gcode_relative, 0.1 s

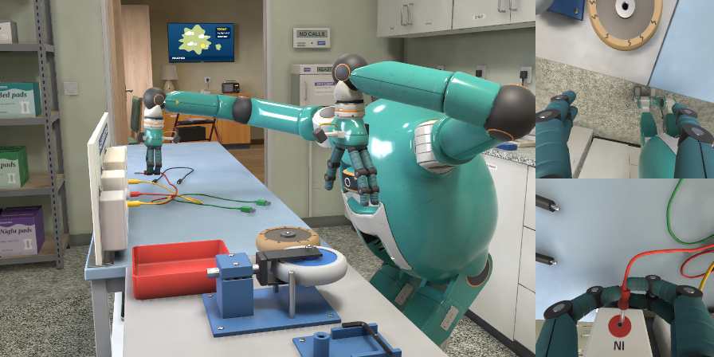R 579 -498 917, 9 -1 -100, 8 100 0, 5, tips 0 -12 128, 12 10 129, -12 10 130. L 361 278 1004, 0 0 -100, 0 -100 0, 126, tips 0 75 145, 12 -74 147, -12 -74 147. Base. Camera 979 1224 1260, -41 -89 -20, -91 42 -1

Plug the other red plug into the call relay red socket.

T1 G91 G1 X0.0 Y0.0 Z0.0 A0.0 B0.0 C0.0 S0.0
